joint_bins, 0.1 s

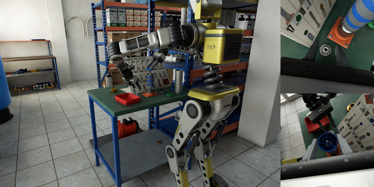R joints 65 23 -72 100 -105 56 -9, 443 89 214, 13 69 -71, 98 -19 0, 52. L joints 69 57 -99 91 -66 36 -59, 472 192 67, 20 -60 -78, -95 -31 0, 46. Torso joints 434. Base. Camera -651 853 426, 81 -50 -30, -53 -85 -2

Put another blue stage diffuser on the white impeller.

125 128 127 126 126 125 126 112 128 128 128 128 128 128 128 107 128 128 128 128
